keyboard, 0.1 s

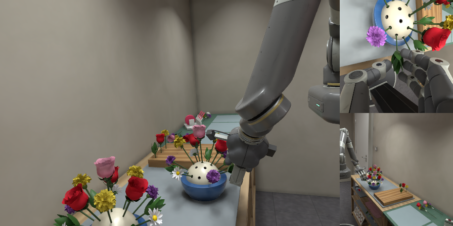R 172 288 652, -2 75 66, 43 -59 69, 24, tips 0 -22 175, 30 17 176, 0 25 179, -30 16 176. Base. Camera 426, -1 16 99, 100 9 0

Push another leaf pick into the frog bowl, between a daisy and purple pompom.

> a1 f1 w2 x15
